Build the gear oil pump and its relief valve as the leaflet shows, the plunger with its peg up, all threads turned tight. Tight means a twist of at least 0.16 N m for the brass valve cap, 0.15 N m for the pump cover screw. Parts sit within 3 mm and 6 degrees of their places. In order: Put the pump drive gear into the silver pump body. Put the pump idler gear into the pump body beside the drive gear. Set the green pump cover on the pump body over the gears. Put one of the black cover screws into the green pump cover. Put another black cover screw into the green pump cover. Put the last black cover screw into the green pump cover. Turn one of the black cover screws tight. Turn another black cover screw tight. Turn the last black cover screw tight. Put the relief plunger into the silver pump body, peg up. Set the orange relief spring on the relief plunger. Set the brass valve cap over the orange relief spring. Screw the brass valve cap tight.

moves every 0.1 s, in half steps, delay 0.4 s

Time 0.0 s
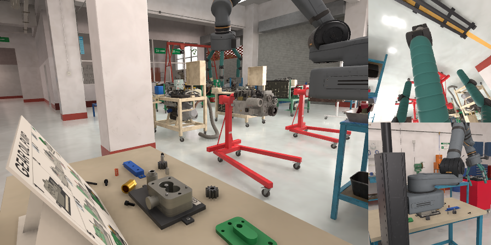C510 R544498501507595532404515476128e591404463

hold
B501500502
B503500507
B505500513
B508500520
B511500527
B515499534
B518499541
B520498546
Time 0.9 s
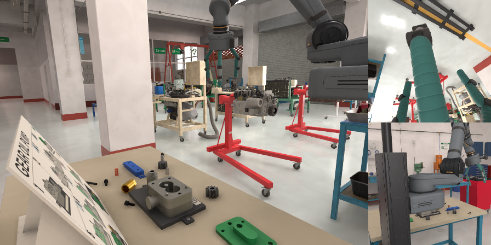C510 R542498500506595532405515474128e589404462

B523497551
B526496557
B529494562
B532492566
B534490570
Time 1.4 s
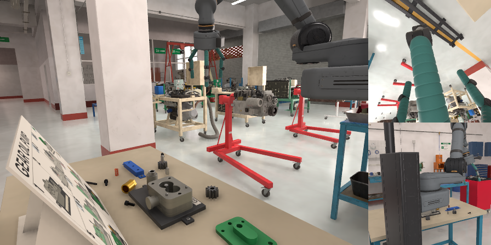C510 R522498491502595532410515460128e576404461

B536487574
B538484577
B539481580
B539478582
B538475583
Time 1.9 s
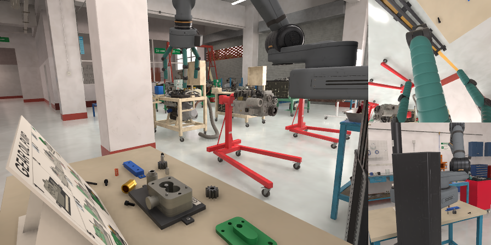C510 R496498474494595532422515439128e556404459

B537472584
B536470584
B534468584
B531466583
B527465581
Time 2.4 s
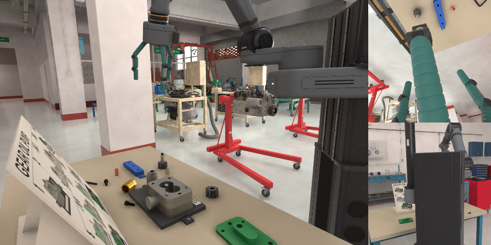C510 R473498451484595529445516418128e535404454

B524464579
B522465577
B519466575
B514467571
B512469567
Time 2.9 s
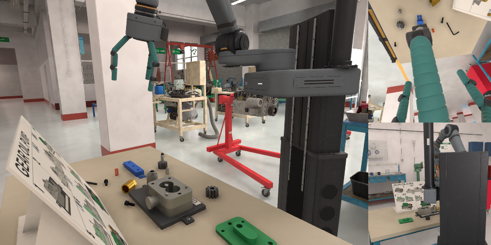C510 R463498428476595522473516405128e520404449

B510472562
B507474557
B505477552
B504480547
B502483540
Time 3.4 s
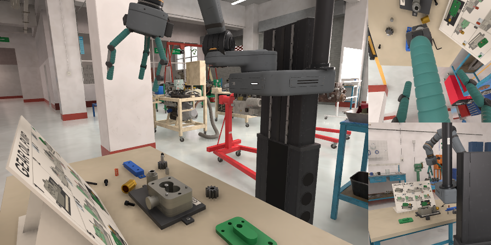C510 R467498409471595515499515401128e515404444

B501485534
B501488528
B501491521
B500494514
B500497508
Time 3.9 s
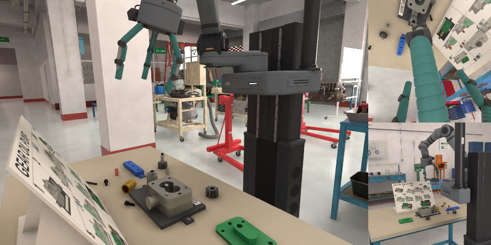C510 R475498398469595510517515403128e516404441

hold
hold
hold
hold
hold
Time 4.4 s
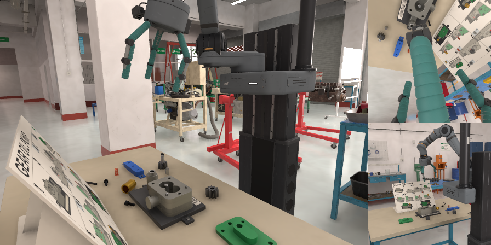C510 R479498395468595507523515404128e517404440

R500506500
R500516500e500516500
R500528500e501530502
R500536500e501540502
R500544500e500544500
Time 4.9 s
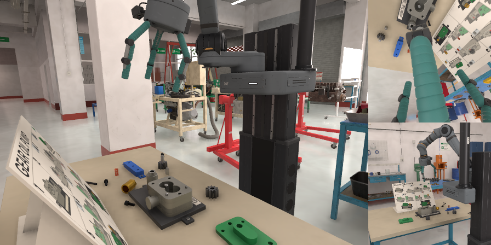C510 R478498394468595507523515404128e517404440

R500554500e498546497
R500552500e499544496
R500544500e499542498
R500540500e500540500
R500538500e500540500
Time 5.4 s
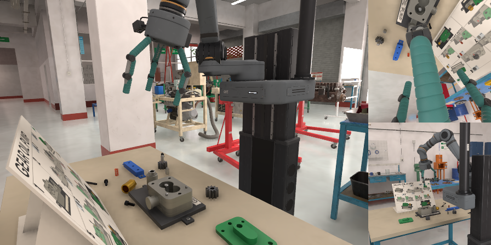C510 R478508395468595507523515404128e517412440

R500538500e500540500
R500538500e500540500
R500540500e500540500
R500542500e500542500
R500542500e500542500
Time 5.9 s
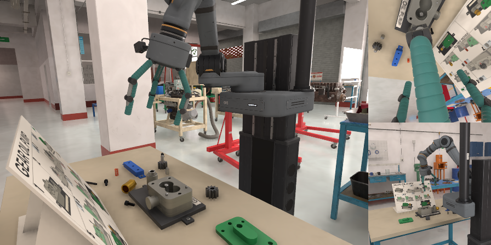C510 R479520394468595507523515404128e517423440

R500542500e500542500
R500540500e500542500
R500540500e500542500
R500540500e500542500
R500542500e500542500
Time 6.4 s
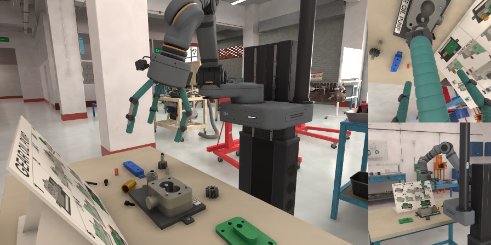C510 R479532395468595507523515404128e517435440

R500542500e500542500
R500538500e501540502
R500528500e501538504
R500516500e501524504
hold
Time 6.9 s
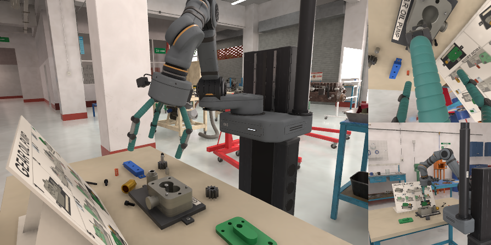C510 R478543395468595507523515404128e517446440

hold
hold
hold
hold
R501492504498502501460
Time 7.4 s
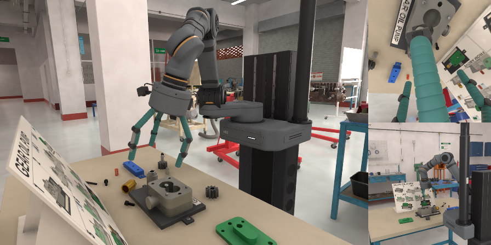C510 R478548394468595507523515404128e517454441

R500484513496506501460
R499490536490518500460
R497502560482532499460
R497514582474542499460
R498520597472550499460
R498522604472554496460
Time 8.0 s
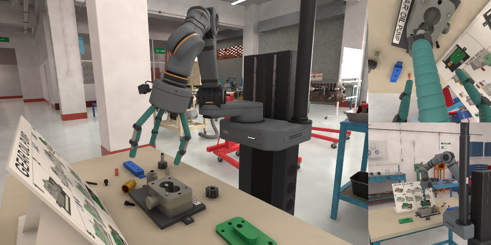C510 R479546396468595506519513403117e518452443

R497522605474556495460
R498522607477558490500
R499524608482558483500
R498524604489558476500
R501522594494554469500
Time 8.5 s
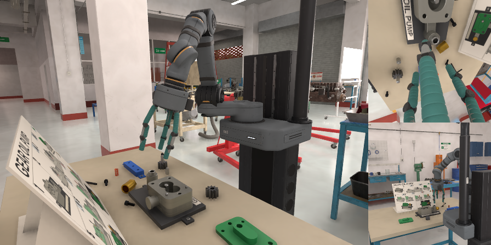C510 R477550421470595496476489404072e519447465

R502518576500542467500
R502516559504532472500
R502518539504522482500
R502518523504512489500
R501510512504506495500
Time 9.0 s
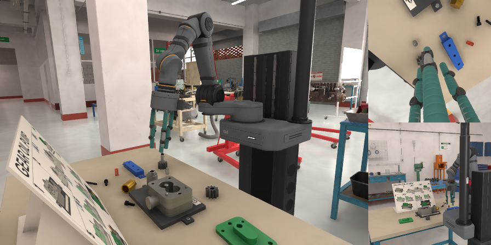C510 R477557448487599497428489431046e518445483

hold
hold
hold
R500512497500500500486
R501526494
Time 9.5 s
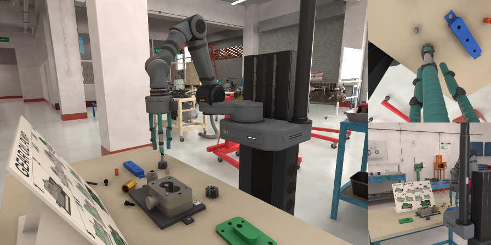C510 R477560456500600500418500443046e511447484

R501540494
R502546496
R502538499
R500526500
R500514500
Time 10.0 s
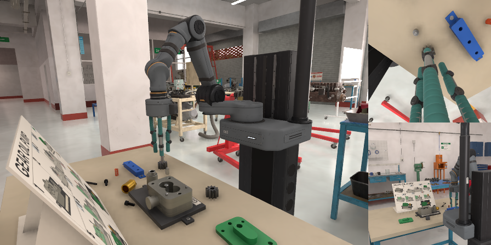C510 R477564455500600500418501443037e510448482

R500504500
hold
R500498500498500501475
hold
hold
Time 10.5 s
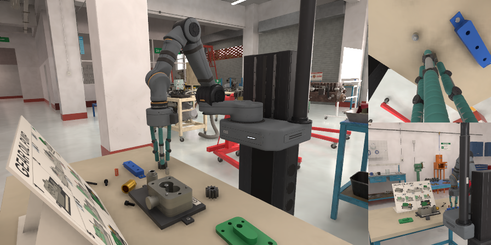C510 R477572455500600501418501443032e505451478

hold
hold
hold
hold
R500500500
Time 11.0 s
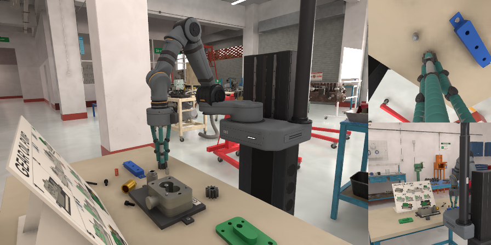C510 R477571455500600500418500443015e505451478

hold
hold
R500486500
R499470498
R500448487498500504500
R503434470496500511500
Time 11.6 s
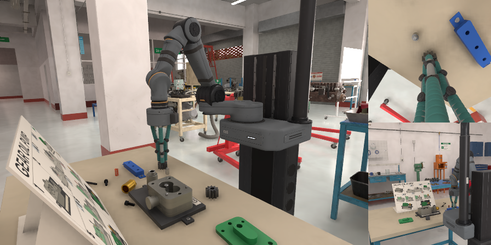C510 R477571455500600500418500443011e505451478

R509440436488502521500
R514454402483504530500
R516466385480506527500
R520470380482506516500
R520472380485504504500
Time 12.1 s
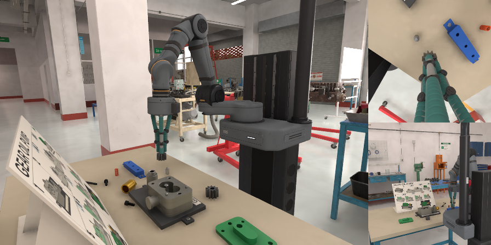C510 R478559450494600497418493443011e513447482

R521472382488504497500
R522472383494506492500
R522472383502506486500
R520476384513504478500
R521486392522504473500
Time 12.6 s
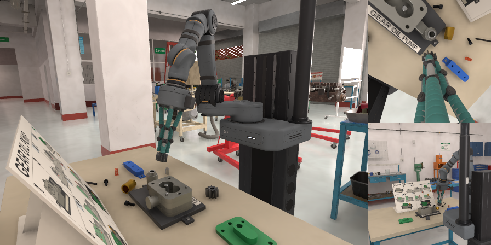C510 R483550419478596483418472450011e521444476

R517518417522504479500
R513548448515502486500
R506548478505502494500e482534456
R499534496
R497518502
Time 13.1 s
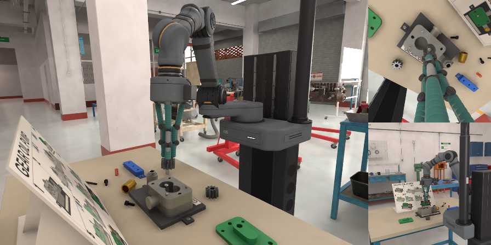C510 R489545391494600493413491452011e515451447

hold
hold
hold
hold
R501502502
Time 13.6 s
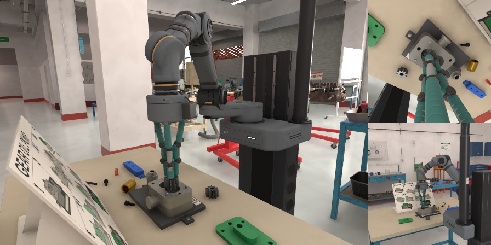C510 R491555384501600500412500453011e511458435

R504504502
R503506500
R500508500
R500510500
R501510502
R501510502
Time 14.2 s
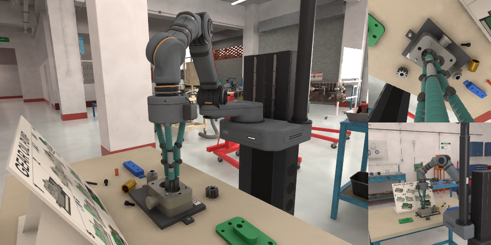C510 R491555384500600500412500453011e511458435

R500508500
R500508500
R498510501
R498510501
R500508500
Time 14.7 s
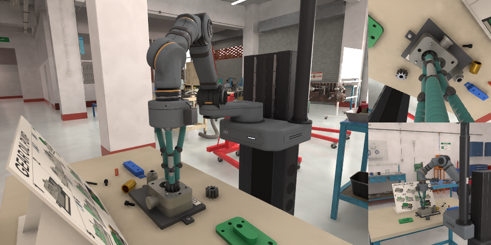C510 R491558384500600500412500453011e511459434

R501508502501500502500
R501510502
R500510500
R500510500500500500500
hold
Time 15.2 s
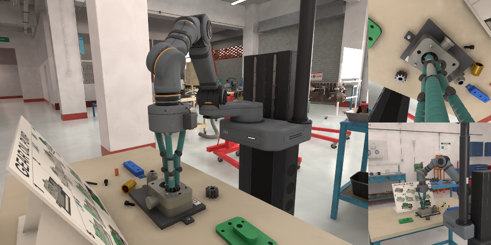C510 R491561384500600500412500453011e510460433

R500498500
hold
hold
hold
hold
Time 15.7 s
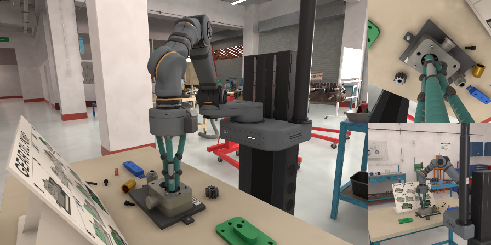C510 R491563384500600500412499453011e510461433

hold
R500500500500500500510
R500500500500500500508
hold
hold
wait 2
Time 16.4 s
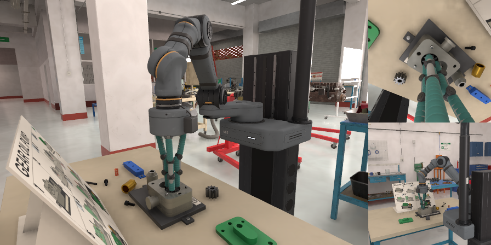C510 R491563384500600500412500453011e510461433

R501488502500500500540
R503472500498500501540
R507454502495500504540
R516448508489498506500
R541478521478494514500
R567516535470490520500
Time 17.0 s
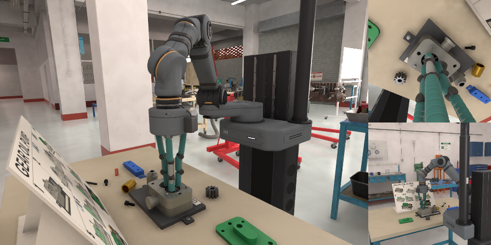C510 R491562384500600500412500453020e511460433

R585538543481488512500
R588544547500488497500
R576544541520490487500
R562538536531492482500
R542530523526494485500
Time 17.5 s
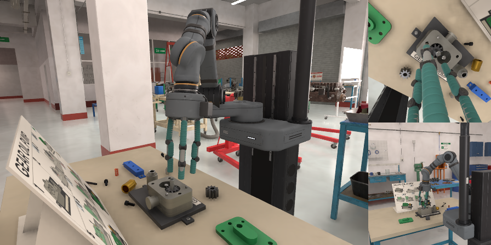C510 R497555387492599487414486451055e519451448

R522524513516498491500
R509514506
R501504502503500498500
hold
hold
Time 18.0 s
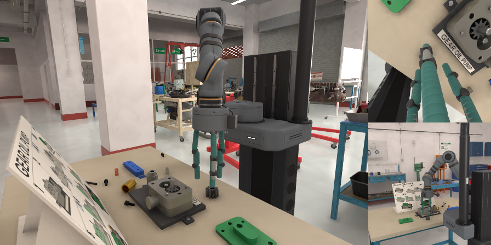C510 R518566399498600497418496442060e524452444

R500514500500500500492
R500528500
R500532500
R500526500
R500514500
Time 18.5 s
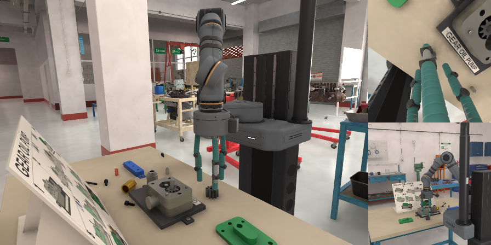C510 R519568399500600500418500442060e524453442

hold
hold
R500500500500498500476
hold
hold
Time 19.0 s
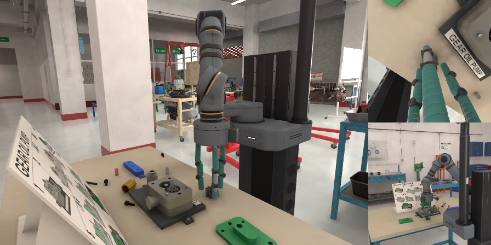C510 R519574399500600501418501442052e523456438

hold
hold
hold
hold
hold
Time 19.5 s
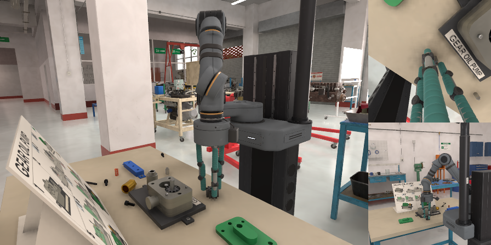C510 R519574399500600501419500441036e523456438

R500500500498500501490
hold
R500500500500500500500
hold
hold
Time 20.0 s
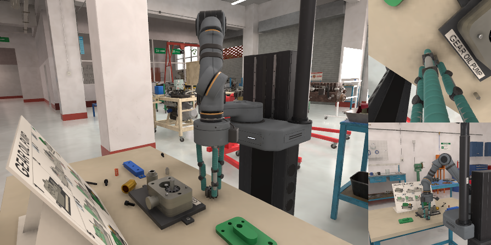C510 R519574399500600500419500442035e523456438

hold
hold
R500486500
R497468500498500501500
R482448493489504506500
R463434488478510511500
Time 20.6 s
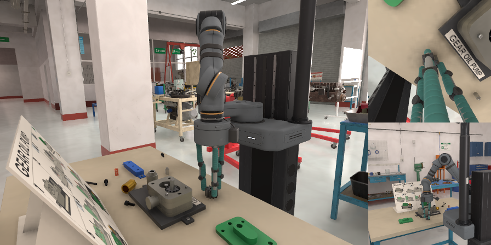C510 R519574399500600500419500442035e523456438

R438426481472514513500
R419420476472518513500
R411420475486520508500
R410424477503520498500
R416452478522520486500
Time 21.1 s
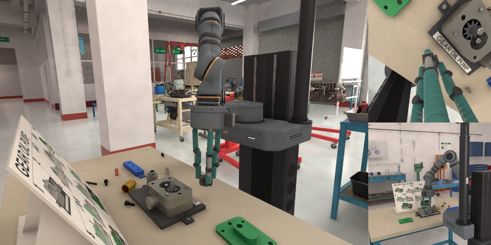C510 R513562397494599489417489446035e524451448

R430488483532518479500
R459536489525510484500
R485568494
R500562500501500502500
R504540502
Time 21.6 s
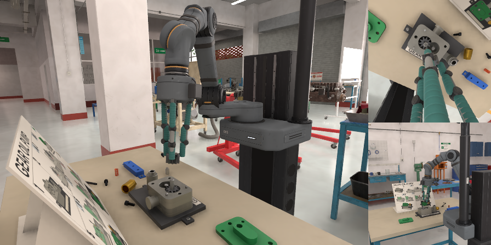C510 R492544392493599488409489461035e517449452

R501520502
hold
hold
R503500500
hold
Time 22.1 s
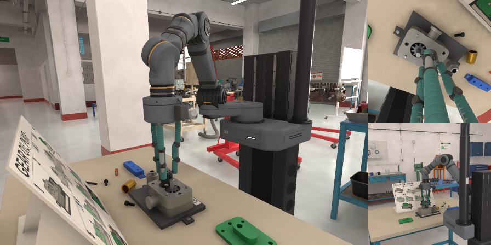C510 R487557391500600500407499465035e510457439

R502502499502506499500
R502504499502510499500
R502504499500512500500
R500504500498510501500
R500506500500506500500
